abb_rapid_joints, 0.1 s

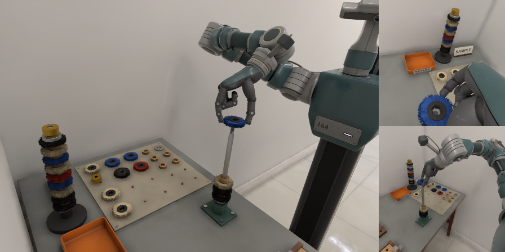R joints 125 52 -97 131 -104 91 -55, 474 -110 304, 27 33 -91, 77 -64 -1, 36, tips 15 9 124, 15 76 125, 6 45 63, -10 42 57, -22 41 52. Torso joints 595. Base. Camera 922 235 535, -60 -68 -43, -77 64 8
MoveAbsJ [124.6,52.3,-96.7,130.6,-103.9,90.6,-55.1], vmax, fine, tool0;
g_MoveTo 36.2;
Set_thumb [15.2,9.1,124.4];
Set_index [14.6,75.8,125.4];
Set_middle [6.4,44.7,63.2];
Set_ring [-9.6,41.7,56.9];
Set_little [-21.7,41.3,51.6];
Set_torso [594.6];
Set_base [0.0,0.0,0.0];

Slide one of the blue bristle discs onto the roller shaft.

MoveAbsJ [124.0,52.4,-97.1,131.0,-104.8,90.2,-54.7], vmax, fine, tool0;
g_MoveTo 20.7;
Set_thumb [15.4,17.7,124.3];
Set_index [15.5,67.3,124.3];
Set_ring [-9.8,41.5,57.0];
Set_little [-21.2,40.8,51.9];
Set_base [0.1,-0.1,0.0];
